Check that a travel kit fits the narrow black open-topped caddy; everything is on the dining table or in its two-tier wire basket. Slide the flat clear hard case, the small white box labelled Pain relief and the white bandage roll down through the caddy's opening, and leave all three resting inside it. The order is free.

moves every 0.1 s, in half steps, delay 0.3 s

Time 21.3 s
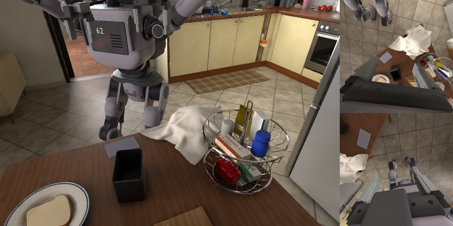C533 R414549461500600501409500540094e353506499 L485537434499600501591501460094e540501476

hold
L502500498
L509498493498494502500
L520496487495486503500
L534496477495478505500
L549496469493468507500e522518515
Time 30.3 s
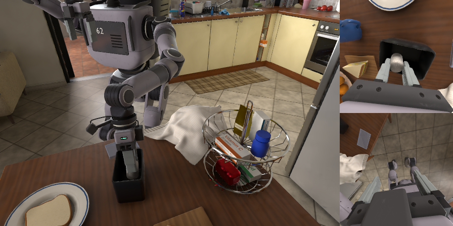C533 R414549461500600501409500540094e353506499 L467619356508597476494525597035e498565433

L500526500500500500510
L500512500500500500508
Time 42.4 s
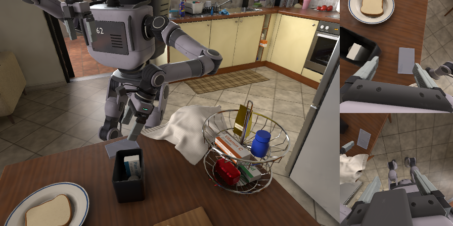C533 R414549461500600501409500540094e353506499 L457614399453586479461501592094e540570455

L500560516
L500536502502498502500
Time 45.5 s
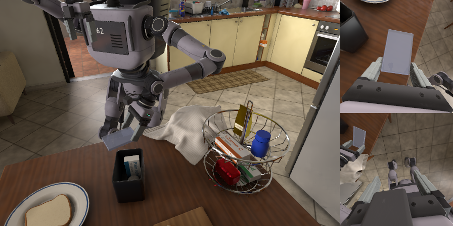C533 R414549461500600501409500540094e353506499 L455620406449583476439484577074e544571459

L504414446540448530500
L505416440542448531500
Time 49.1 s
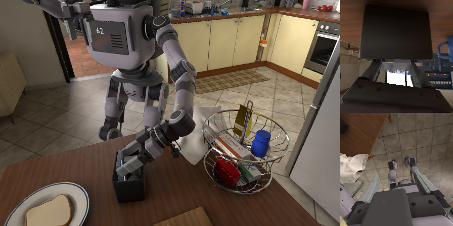C533 R414549460500600501409500540094e353506499 L458614358417552482512485402074e510577440

hold
hold
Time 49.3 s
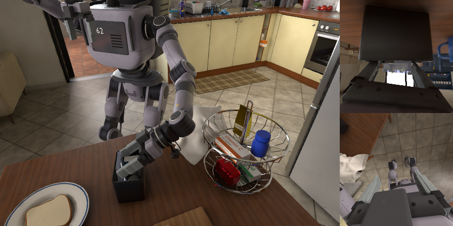C533 R414549461500600501409500540094e353506499 L458614358417552482512485402082e510577440

hold
L500476500
L500452500
L501432504
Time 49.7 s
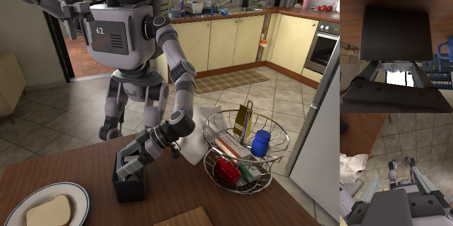C533 R414549461500600501409500540094e353506499 L458614358417552482512485402082e510577440

L502426512500500500512
L505426533
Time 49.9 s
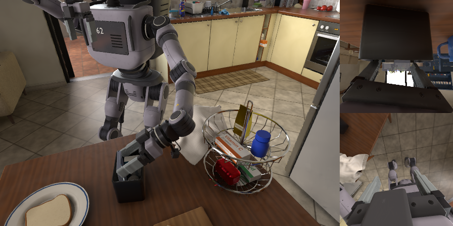C533 R414549460500600501409500540094e353506499 L458610358417552482512485402082e512576440

L508434556
L511446574500500500500
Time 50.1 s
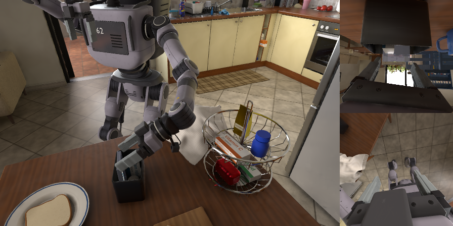C533 R414549460500600501409500540094e353506499 L458603359417552482512485402082e516575441

L512456583e577498552
L509468572500502500500
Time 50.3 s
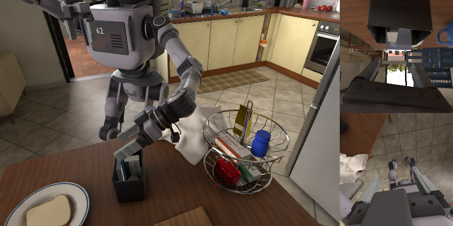C533 R414549460500600501409500540094e353506499 L459596363417553481512485402082e524574444

L506478552
L502488527
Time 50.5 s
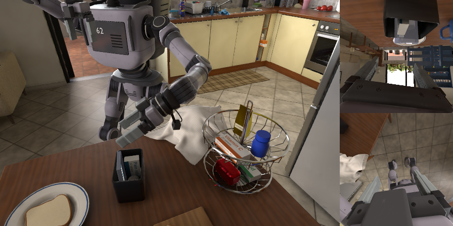C533 R414549460500600501409500540094e353506499 L460590371417553481513485402094e533574450

hold
hold
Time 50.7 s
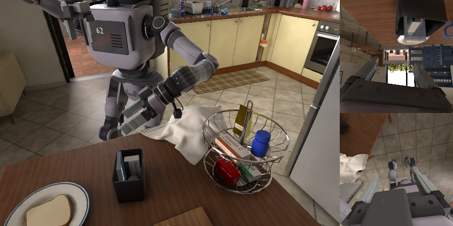C533 R414549461500600501409500540094e353506499 L461587378417553481513485402094e537573454

hold
hold
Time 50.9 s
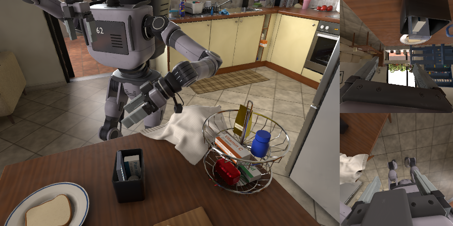C533 R414549461500600501409500540094e353506499 L462586380417553481513485402094e538572454

hold
hold
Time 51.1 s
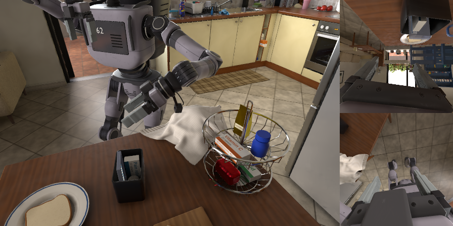C533 R414549460500600501409500540094e353506499 L462586380417552482512485402094e538573454

hold
hold
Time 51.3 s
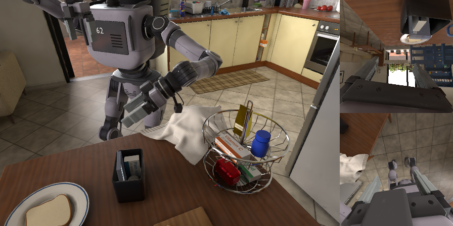C533 R414549461500600501409500540094e353506499 L462586380417552482512485402094e538573454

hold
hold
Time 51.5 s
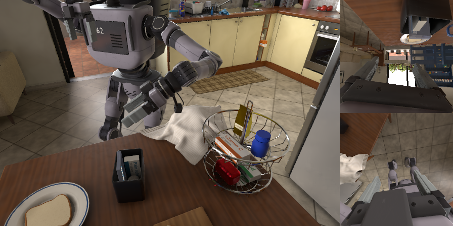C533 R414549461500600501409500540094e353506499 L462586380417552482512485402094e538573454

hold
hold
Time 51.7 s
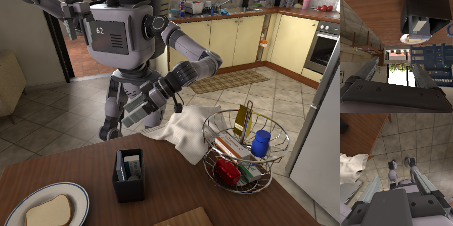C533 R414549461500600501409500540094e353506499 L462586380417552482512485402094e538573454

done
